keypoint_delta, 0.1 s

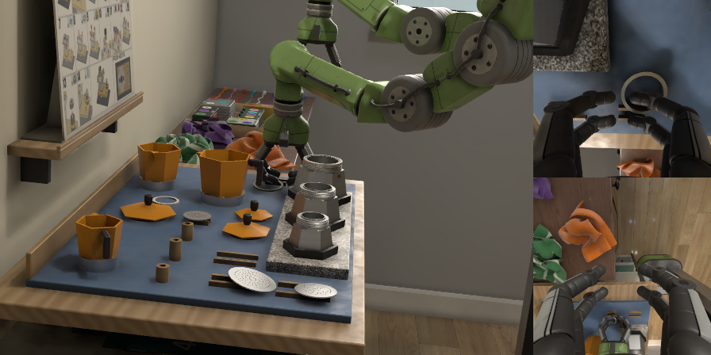R 131 309 1997, 0 100 -1, 100 0 -9, 45, tips 19 -30 147, 18 31 146, -18 30 147, -18 -30 146. L 70 478 1718, 3 99 14, -99 1 11, 16, tips 18 16 131, 18 -16 131, -18 -16 131, -18 16 131. Base. Camera 1329, 2 26 96, 100 -8 0

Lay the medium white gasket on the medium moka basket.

Ri500500500m500500500r500500500 L500506500500500500500500500t500500500i500500500m500501500r500499500 B500500500
